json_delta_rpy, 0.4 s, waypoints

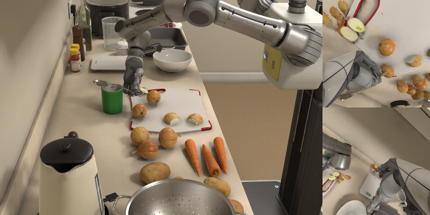R 582 -176 361, 0 0 -100, 100 0 0, 104, tips 9 -10 133, 25 112 135, 7 113 135, -11 113 131. L 678 169 84, 7 98 -20, -19 21 96, 0, tips 17 -42 134, 24 -56 135, 6 -55 135, -12 -54 131. Camera 700 1596 754, -8 -89 -46, -100 7 3

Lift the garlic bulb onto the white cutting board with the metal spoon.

{"right": {"position": {"x": 0.1, "y": 0.1, "z": 0.0}, "rotation": {"roll": -0.1, "pitch": -0.1, "yaw": 0.0}}, "left": {"position": {"x": 0.4, "y": 0.0, "z": 2.1}, "rotation": {"roll": 0.0, "pitch": -0.1, "yaw": -0.1}, "grip": 0.01, "thumb": {"thumb_x": 1.2, "thumb_y": -14.6, "thumb_z": -5.8}, "index": {"index_x": -1.4, "index_y": 7.4, "index_z": -2.9}, "middle": {"middle_x": -0.2, "middle_y": 5.1, "middle_z": -2.2}, "ring": {"ring_x": 0.0, "ring_y": 0.8, "ring_z": -1.1}}}
